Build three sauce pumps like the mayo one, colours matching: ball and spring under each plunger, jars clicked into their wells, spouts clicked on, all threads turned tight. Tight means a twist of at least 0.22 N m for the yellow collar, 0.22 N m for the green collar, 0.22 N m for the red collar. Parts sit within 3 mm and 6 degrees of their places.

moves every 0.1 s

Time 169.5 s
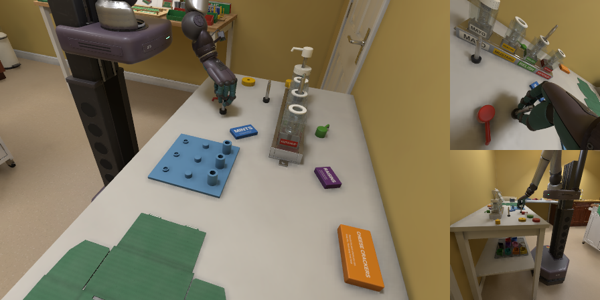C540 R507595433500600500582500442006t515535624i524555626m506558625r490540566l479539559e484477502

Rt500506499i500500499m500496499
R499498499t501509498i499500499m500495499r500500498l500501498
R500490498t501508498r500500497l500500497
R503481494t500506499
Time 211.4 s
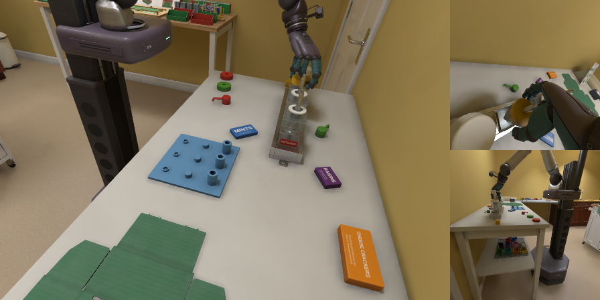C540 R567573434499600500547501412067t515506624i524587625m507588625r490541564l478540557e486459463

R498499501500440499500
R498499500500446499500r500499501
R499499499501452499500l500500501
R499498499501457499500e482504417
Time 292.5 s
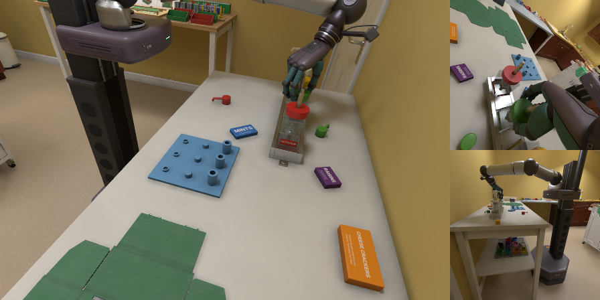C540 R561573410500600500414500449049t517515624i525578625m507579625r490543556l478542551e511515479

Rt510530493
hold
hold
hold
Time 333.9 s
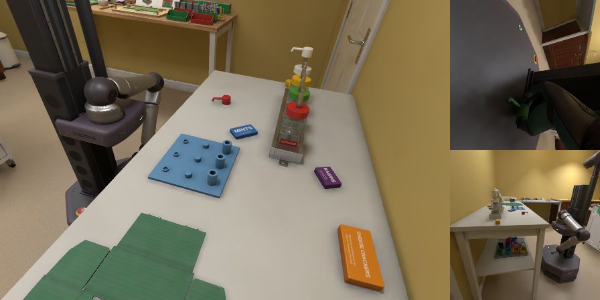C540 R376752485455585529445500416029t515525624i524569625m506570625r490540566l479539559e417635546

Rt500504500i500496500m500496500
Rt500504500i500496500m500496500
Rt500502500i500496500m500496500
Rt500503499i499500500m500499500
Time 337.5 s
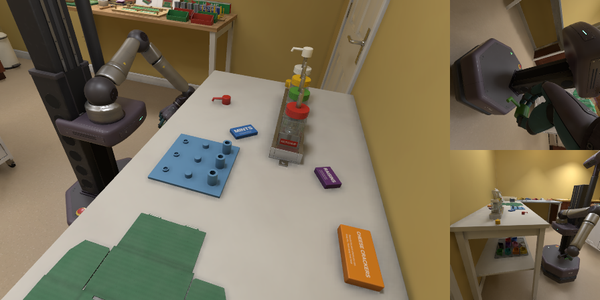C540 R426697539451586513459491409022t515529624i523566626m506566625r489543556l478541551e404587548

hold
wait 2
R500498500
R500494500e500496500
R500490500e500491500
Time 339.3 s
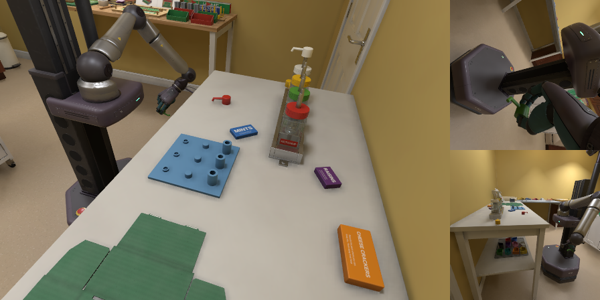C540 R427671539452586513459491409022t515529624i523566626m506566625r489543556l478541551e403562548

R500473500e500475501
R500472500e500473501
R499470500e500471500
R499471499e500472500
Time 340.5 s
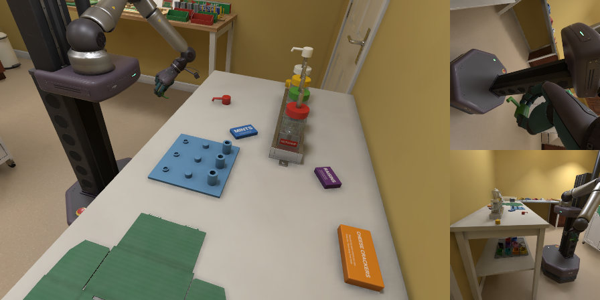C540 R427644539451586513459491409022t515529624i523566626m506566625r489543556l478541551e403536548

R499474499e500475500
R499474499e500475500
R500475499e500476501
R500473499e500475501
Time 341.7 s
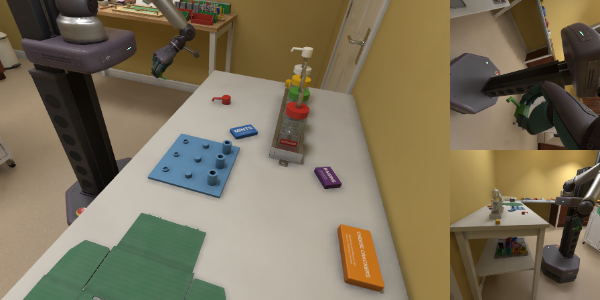C540 R427619539451586513459491409022t515529624i523566626m506566625r489543556l478541551e403510548

R499477499e500478501
R499476499e501477501
R499477499e501477501
R500479499e502478501
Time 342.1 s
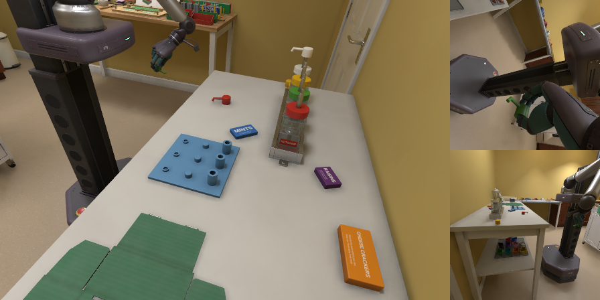C540 R427612539451586513459491409022t515529624i523566626m506566625r489543556l478541551e403502548

R500482499e502482501
R500486499t501507499m499495498r500501500e501487501
Re500493501
hold
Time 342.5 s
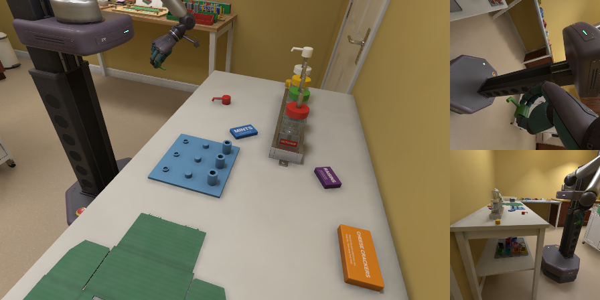C540 R427608539451586513459491409022t515528625i523565625m505565625r490543556l478541551e404497548

hold
hold
hold
R503491502501496499500
R508483506504492497500
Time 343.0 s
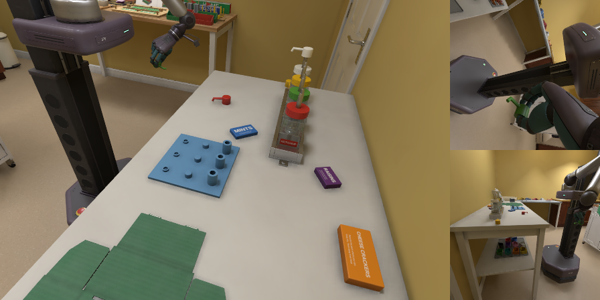C540 R427606539452587513461492408022t515528625i523565625m505565625r490543556l478541551e404497548

R516470512507485495500
R523459517510480493500
R529449521512474492500t500508498i500496499m500497499
R533443523514470491500
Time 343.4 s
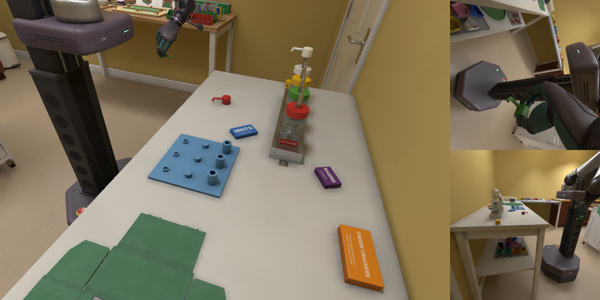C540 R435594545455588512483505402022t515528625i524565625m505565625r490543556l478541551e399487545

R537441521515465490500
R542442515516461488500e487452473
R548447503516455485500e493446463
R554454491516451482500e495444457
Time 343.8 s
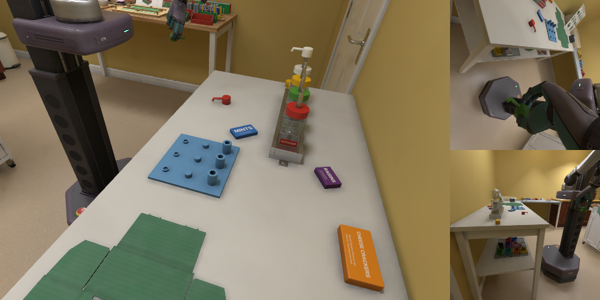C540 R447578550460591511521520404022t515529625i524565625m505566625r490543556l478541551e395472537

R558464479515447481500e494449456
R559471470514444480500e495456457
R559477464511442480500
R558480461509442481500
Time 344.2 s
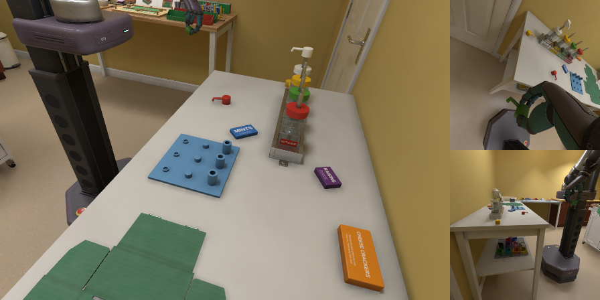C540 R469567542476597506581523446022t515529625i524565625m505566625r490543556l478541551e395456522

R555482461506444482500
R551484463504447483500
R543487465502453485500
R532490467500460487500
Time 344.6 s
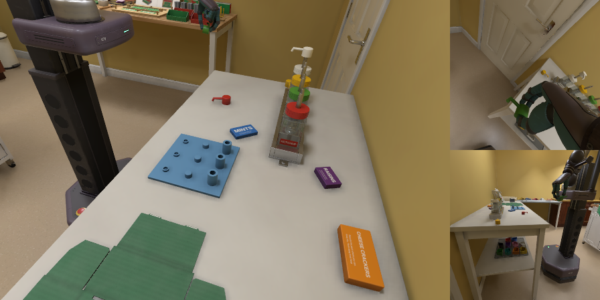C540 R486562531490600501600510501022t515529625i524565625m505566625r490543556l478541551e403447507

R524494469499466488500
R519496470498469489500t499508498
R514498468496470489500
R511500465495470489500
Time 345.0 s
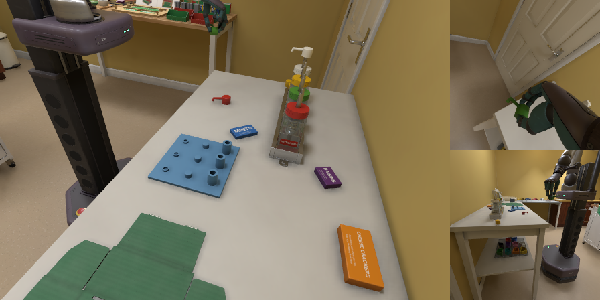C540 R494561521503600497593498536022t514529625i524565625m505566625r490543556l478541551e413443492

R506502461493470488500
R501505455491469488500e517498450
R495508450489468487500e511499458
R490512448487468488500e508500467
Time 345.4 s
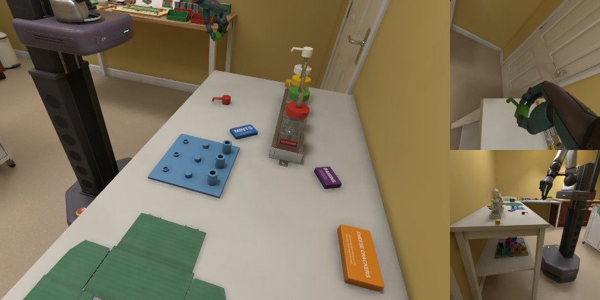C540 R496563507519598491575492566022t514529625i524565625m505566625r490543556l478541551e419442476

R487513448485469488500e507501475
R486514451485472489500e506502482
R488512455486475491500e506502486
R490510465488481493500
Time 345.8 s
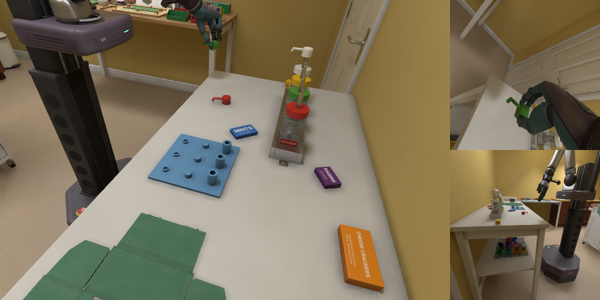C540 R493567491535592484550496587022t514529625i524565625m505566625r490543556l478541551e422442469

R493507475491487496500
R495504486495493498500
hold
hold
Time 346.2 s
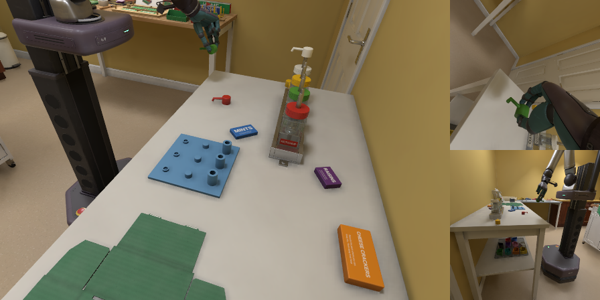C540 R492569486539590482542500591022t514529625i524565625m505566625r490543556l478541551e423443467

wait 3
Rt501508498
R499498499
hold
hold
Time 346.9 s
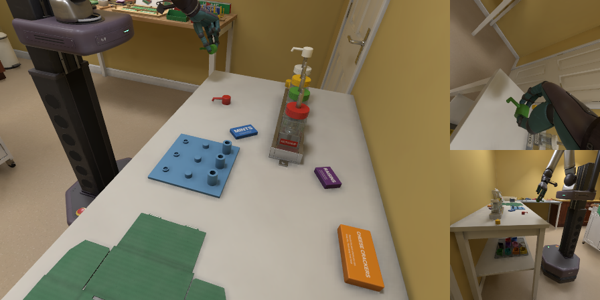C540 R493568486539590482542500591022t514529625i524565625m505566625r490543556l478541551e423442467

hold
hold
B507500500
B519500500
B534499499
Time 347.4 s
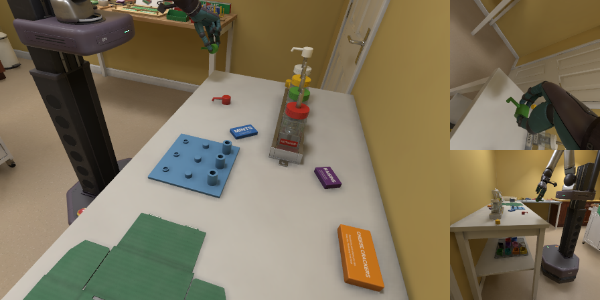C540 R495568486540590482542500591022t514529625i524565625m505566625r490543556l478541551e426442467

R502501498500500500500 B547499499
B555499499
R501500498 B556499499
B552499499
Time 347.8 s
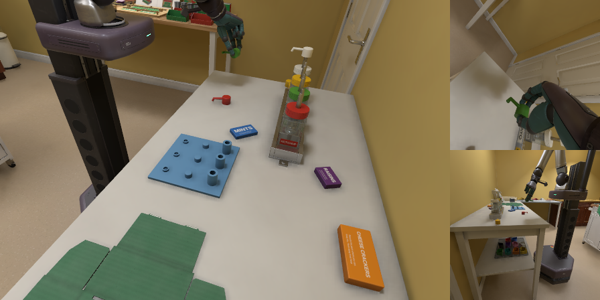C540 R514568479539590482542500591022t514529625i524565625m505566625r490543556l478541551e447442460

B543500499
B531500499
B516500499
hold
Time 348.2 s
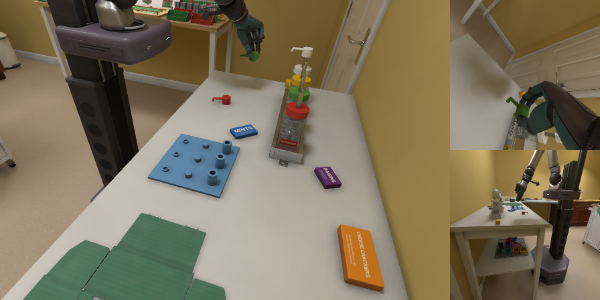C540 R531568474539590482543500590022t514529625i524565625m505566625r490543556l478541551e460442456

hold
hold
hold
hold
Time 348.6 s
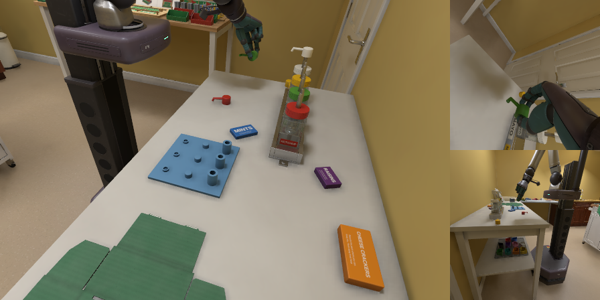C540 R530568474539590481543500590022t514529625i524565625m505566625r490543556l478541551e460442456

hold
hold
R498500499
R499507499t502508498i499495498m501496498
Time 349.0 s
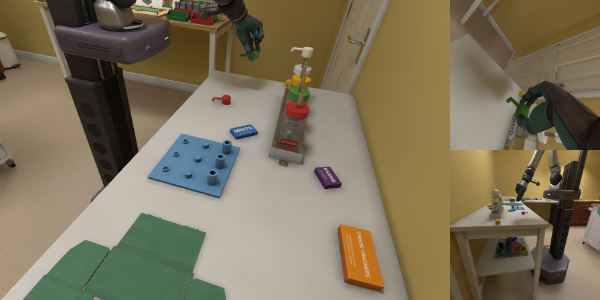C540 R530568474539590481543500590022t514529625i524565625m505566625r490543556l478541551e460442456

R499517499
R499530500
R499540500
R499546499
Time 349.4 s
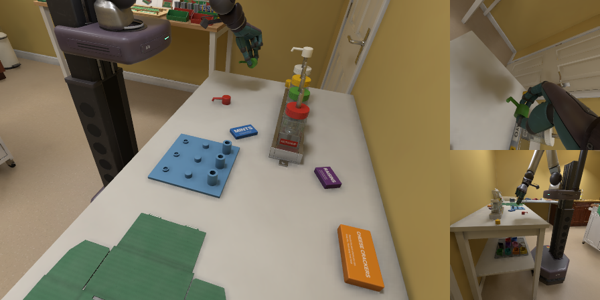C540 R531576474539590482543500590022t516528625i523565625m507565624r490543556l478541551e469447458

R499549499
R498548498
R498546499
R498537499
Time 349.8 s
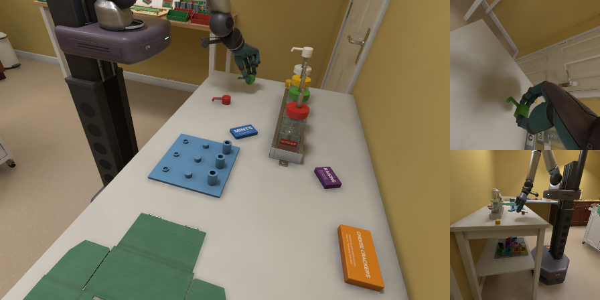C540 R531590474539590482543500591022t516528625i523565625m507565624r490543556l478541551e484458462

R498528499
R499519499
R498513500
R499507500t500508498i500496499m499497499
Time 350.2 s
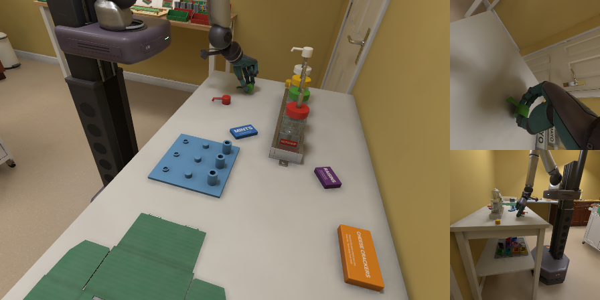C540 R531600474539590481543500590022t516528625i523565625m507565624r490543556l478541551e491465463

R499503500500500499500
hold
hold
hold
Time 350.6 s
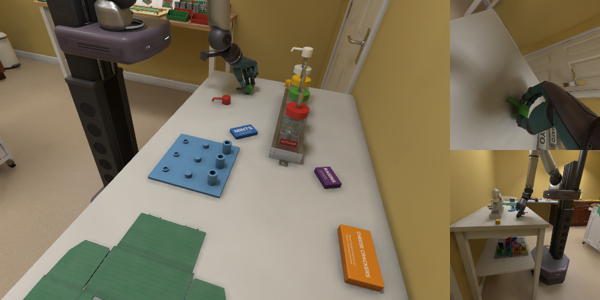C540 R531601474540590481543500590022t515528625i524565625m506566624r490543556l478541551e492466464

hold
hold
hold
R498499500
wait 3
R498501499
hold
hold
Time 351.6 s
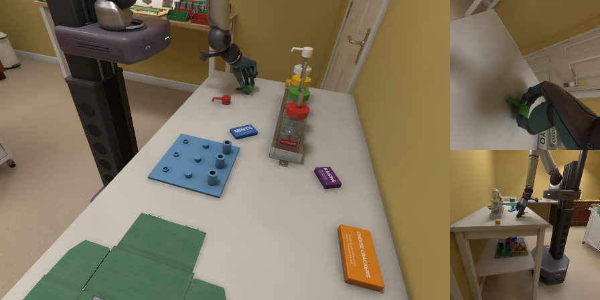C540 R530601474540590481543500591022t515529624i524565625m506566624r490543556l478541551e492466464

R499501499
hold
hold
Rt500504499i500498500m500498500
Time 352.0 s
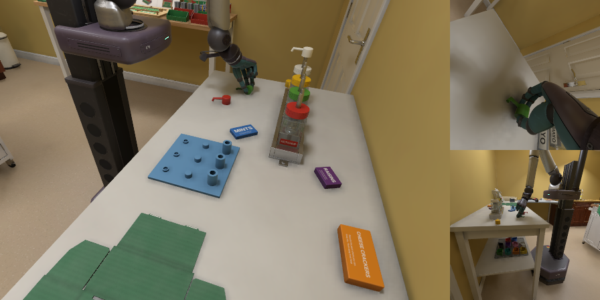C540 R530601474540590481543500591022t515529624i524565625m506566624r490543556l478541551e492466464

Rt501500500i500500501m500499500
Rt500498500i500502500m500502500
Rt500496500i500504500m500504500
Rt500488500i500511499m500511500r500499502l500499501
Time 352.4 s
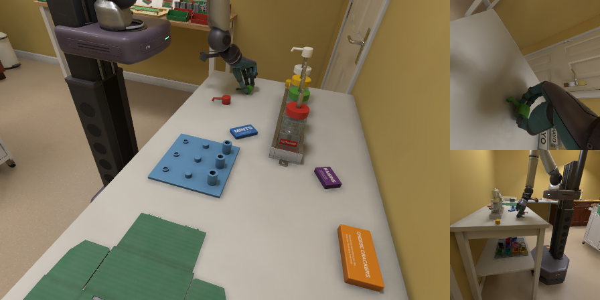C540 R530602474540590481543500590026t514527624i524567625m506568625r490543556l478541551e492467464

Ri500510500r500498505l501497503
Rr500499504l501498505
Rr501497504
Rr501498504
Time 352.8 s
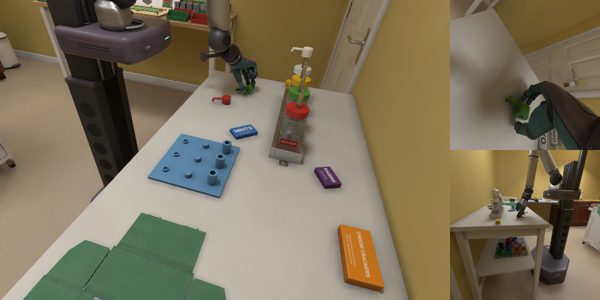C540 R530602474540590481543500590046t515516624i524577625m506577625r490541561l479539555e492467464

Rm501500500l500501503
R499495499r500500502l500500504
R499488499r499500502l500500502
R499479500501501501500t500501500l500500501
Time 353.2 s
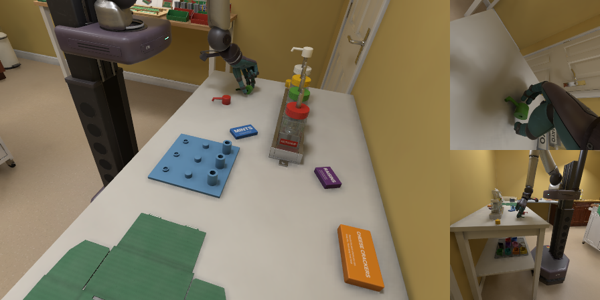C540 R530601474540590481543500590046t515516624i524577625m507577625r491540564l478539559e491465464

R499473500503503501500l500500501
R501473501506509503500r500501501
R502478502511516506500
R504483503514523509500l501500500
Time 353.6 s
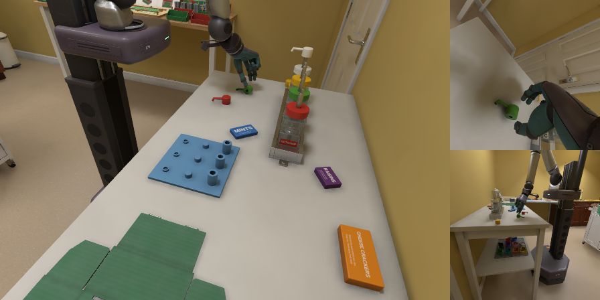C540 R531593475536592483550496587046t515516624i524577625m507577625r490540566l478539560e485458461

R505486503515526510500
R506487503515528511500
R506488504514529511500
R505488504513529512500
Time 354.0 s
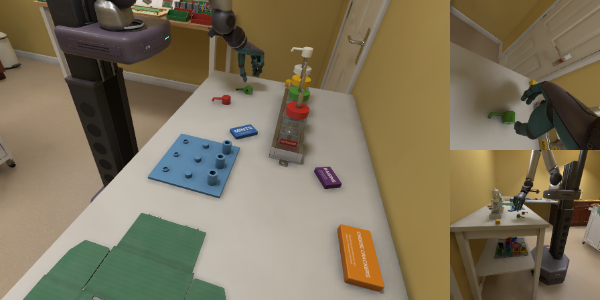C540 R532589476519598490574492567046t515516624i524577625m507577625r490540566l479539560e481455458

R505489504512529513500
R504490503510526512500
R504491502507521510500
R502494501504515507500
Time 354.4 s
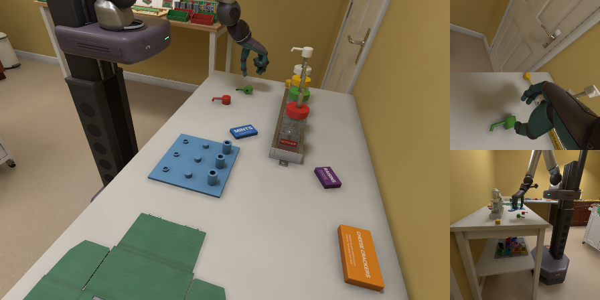C540 R533586478504600498591497541046t515516624i524577625m507577625r490540566l479539560e478452457

R500496501
hold
hold
hold
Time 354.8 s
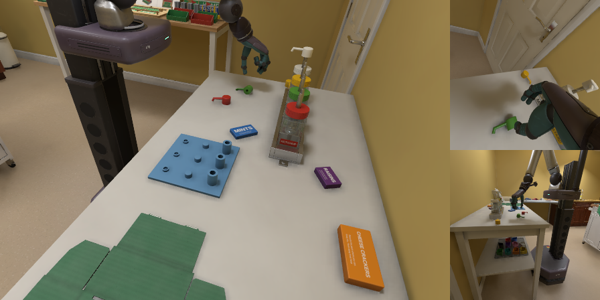C540 R533585478500600499594500534046t515516624i524577625m507577625r490540566l479539560e477452458

R499490499500501500500
R499482499499502501500
R499476498495506502500
R498475498490511504500
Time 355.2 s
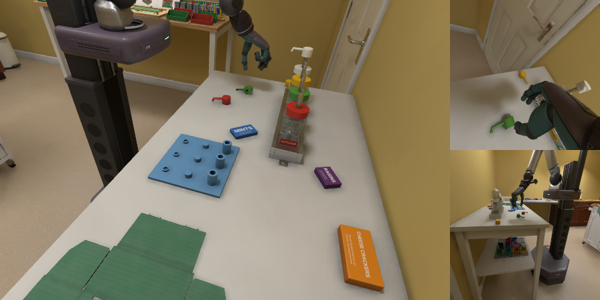C540 R533580478499600497595502530046t515516624i524577625m507577625r490540566l479539560e472449459

R498480500488514505500
R498484501487515505500
R499488500487516505500
R499489499485516504500
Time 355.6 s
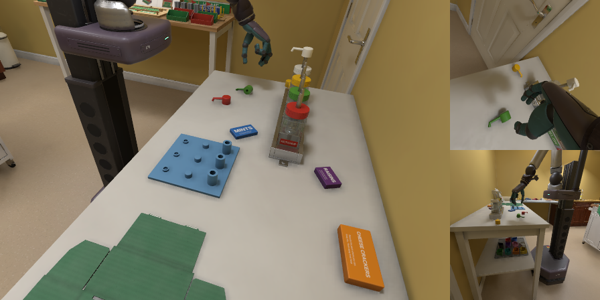C540 R533575477491598483599511513046t515516624i524577625m507577625r490540566l479539560e463447479

R499489499484517503500
R499488499482518503500
R499488499481519502500e474533571
R499488498480518501500
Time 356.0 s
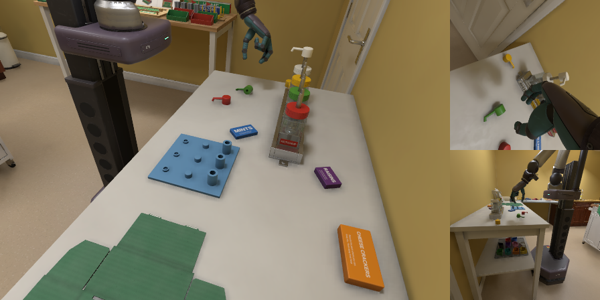C540 R532572476483593467598515491046t515516624i524577625m507577625r490540566l479539560e454455502

R499488498479518500500
R499488498479517500500
R498489499478517499500
R498490499478516499500
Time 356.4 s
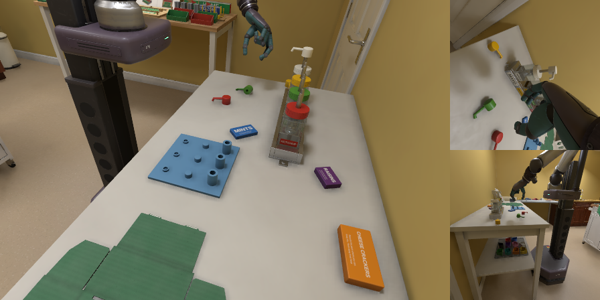C540 R532568475476584451595509469046t515516624i524577625m507577625r490540566l479539560e447468519

R498496498479515498500
R499512498484511499500
R499528498490507499500
R499539498495504500500
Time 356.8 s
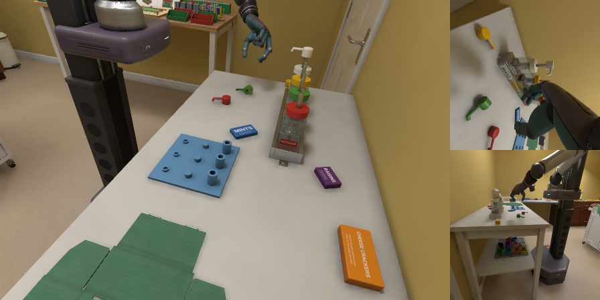C540 R531571475471575441590501457046t515516624i524577625m507577625r490540566l479539560e447482530

R499543498
R498544499
R498545499
R499545499
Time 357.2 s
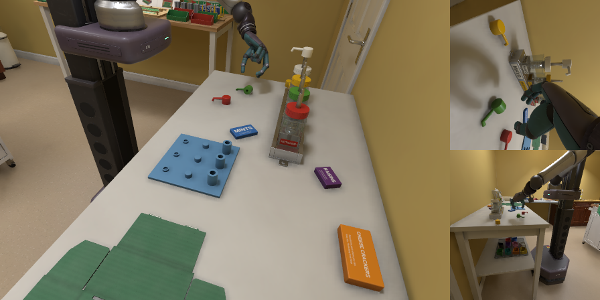C540 R531586474470574440590500456046t515516624i524577625m507577625r490540566l479539560e451493533

R499543499
R499538500
R499531499
R499523499
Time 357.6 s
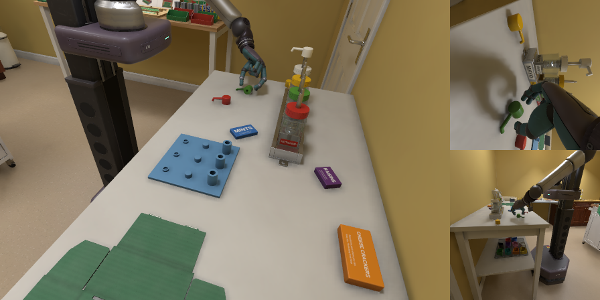C540 R531599474470574440590500456046t515516624i524577625m507577625r490540566l479539560e454502535

R499516499
hold
hold
hold
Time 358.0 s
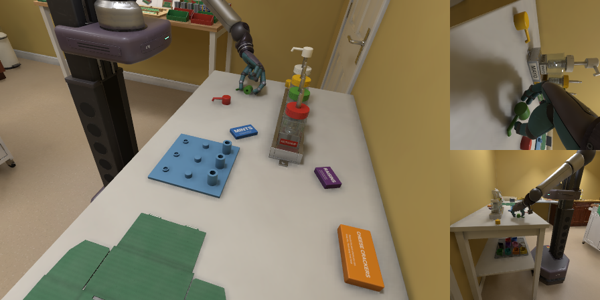C540 R531602474470574440590500456046t514516624i524577625m507577625r490540566l479539560e455505536

hold
Rt501505500i500495500m500496500
hold
Rt501505500i500495500m500496500
Rt500504500i500495500m500496500
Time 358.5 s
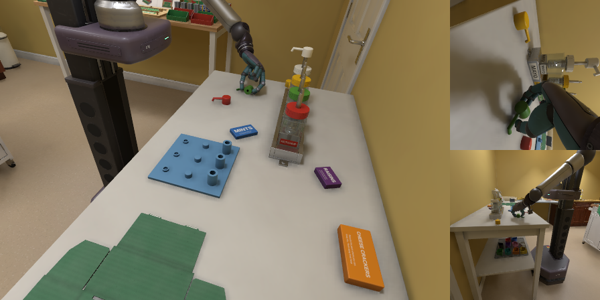C540 R531602474470574440590500456037t515521625i524572625m507573625r490540566l479539560e455505536

Rt500504500i500496500m500496500
Rt500504500i500495500m500496500
Rt500505500i500495500m500496500
Rt500505500i500495500m500496500
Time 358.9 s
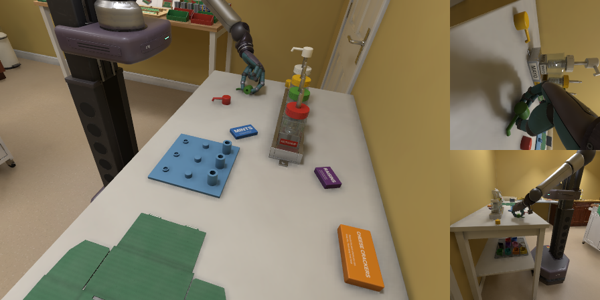C540 R531602474470574440590500456028t515525625i524567626m507568625r490540566l479539560e455505536

Rt500500499i499500500m500496501
Rt500503499i499498499m499500500
Rt501508498i499496499m500499499r500500499l500500499
Rt501513498i500494499m500497498r500500497l500500497
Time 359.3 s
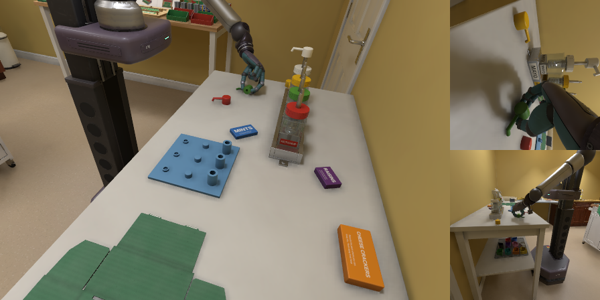C540 R531602474470574440590500456027t515525624i524567625m506568625r490540566l479539560e455505536

Rt501513497m500495498
Ri499493498r500500497
Rr500500497l501501498
Rl501501498
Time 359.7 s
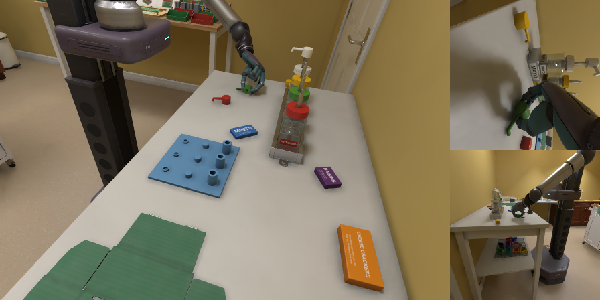C540 R531602474470574440590500456026t515526624i524567625m506567625r490540561l479540556e455505536

Rr500500497l501501498
Rl500500498
Rt501511498i499494499r500501497l500500498
R499493500t501509498i499495499m500496499l500500498
R499483500t501508498m500497499r500501498l500501498
